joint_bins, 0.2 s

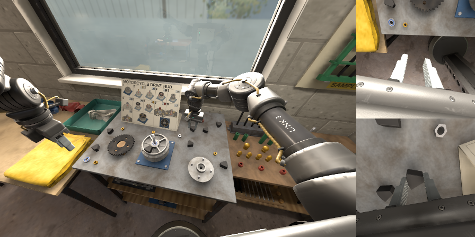R joints 95 7 -123 56 -65 21 -9, 650 -169 47, 0 0 -100, 46 89 0, 32. L joints 135 50 -126 123 -76 24 127, 431 361 250, 0 0 -100, -49 -87 0, 33. Torso joints 761. Base. Head -7 43. Camera 133 -10 613, 73 -9 -68, -12 -99 0

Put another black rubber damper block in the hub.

133 140 149 171 116 106 174 51 128 128 128 127 128 128 127 76 128 128 128 128 128 128
